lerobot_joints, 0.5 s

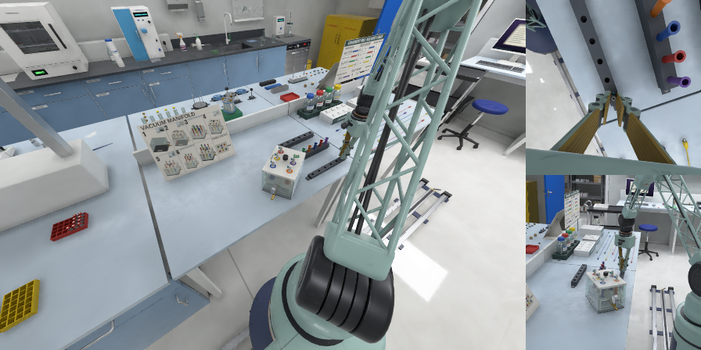R joints 57 44 104 0 31 60, 449 -649 48, 1 0 -100, 89 -46 1, 15. Torso joints 159. Base. Head -33 48. Camera 46 168 727, 57 -36 -74, -54 -84 0
{"j1.pos": 57.2, "j2.pos": 44.1, "j3.pos": 104.1, "j4.pos": 0.2, "j5.pos": 31.4, "j6.pos": 59.9, "grip.pos": 9, "t1.pos": 158.6, "forward.pos": 0.0, "left.pos": 0.0, "turn_left.pos": 0.0, "pan.pos": -32.5, "tilt.pos": 47.8}

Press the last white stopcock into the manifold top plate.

{"j1.pos": 57.1, "j2.pos": 44.0, "j3.pos": 104.1, "j4.pos": 0.1, "j5.pos": 31.5, "j6.pos": 60.1, "grip.pos": 0, "t1.pos": 158.6, "forward.pos": 0.0, "left.pos": 0.0, "turn_left.pos": 0.0, "pan.pos": -32.5, "tilt.pos": 47.8}
